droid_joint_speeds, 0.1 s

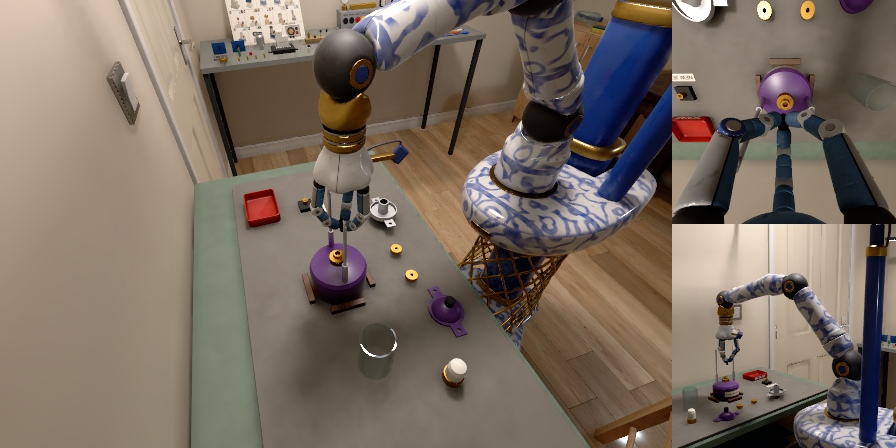R joints 2 33 4 74 -2 73 -45, 597 0 183, 1 0 -100, 69 72 0, 8, tips 0 -12 146, 9 5 146, -12 7 146. Torso joints 529. Base. Camera 804 342 567, -35 -62 -70, -86 51 -2

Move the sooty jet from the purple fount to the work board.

[0.06, -0.46, 0.01, 0.53, 0.02, -0.07, -0.04, 1.00, 0.000, 0.000, 0.000, 0.000, 0.000, 0.000, 0.014, -0.005, -0.011, 0.000, 0.000, 0.000, 0.00]
